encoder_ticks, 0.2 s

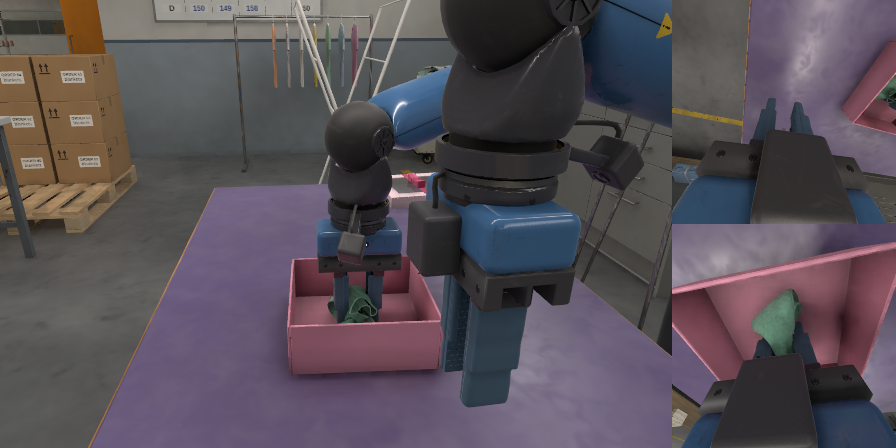R joints -24 24 56 0 -80 127, 524 -15 19, 0 0 -100, -97 22 0, 28. L joints 4 16 89 0 -105 -11, 534 247 137, 0 0 -100, -13 -99 0, 24. Torso joints 787. Base. Camera 694 470 340, -26 -89 -36, -96 29 -1
1770,2322,2682,2045,1138,3497,28,2092,2235,3057,2047,855,1921,24,787,0,0,2048

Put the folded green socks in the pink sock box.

1769,2323,2681,2045,1138,3497,68,2092,2235,3057,2047,854,1921,24,787,0,0,2048
